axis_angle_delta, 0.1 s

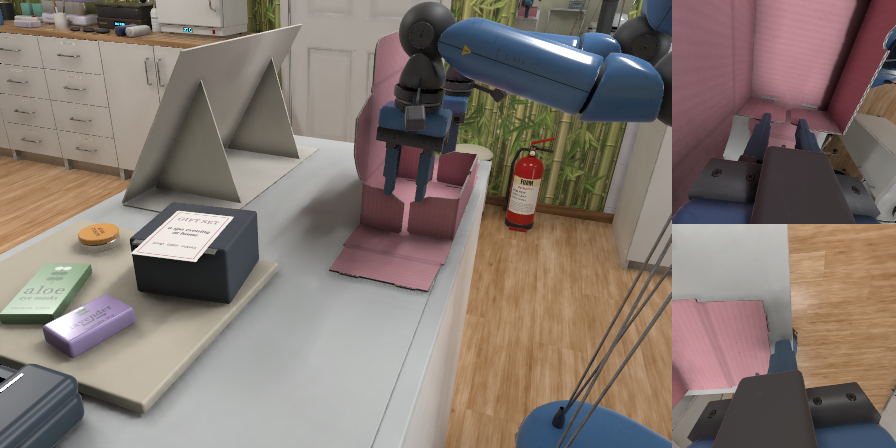R 501 -209 18, 0 0 -100, 9 -100 0, 0. L 515 196 78, 5 0 -100, -100 3 -5, 37. Base. Camera 378 935 381, 28 -85 -44, -94 -33 3

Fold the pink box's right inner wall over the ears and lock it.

right position: 0.4 0.6 -0.6; rotation: -0.16 0.99 0.02 0.2
left position: 0.0 0.0 -1.5; rotation: -0.15 0.99 -0.05 1.2; gripper: 3.9
base: 0.0 0.0 0.0
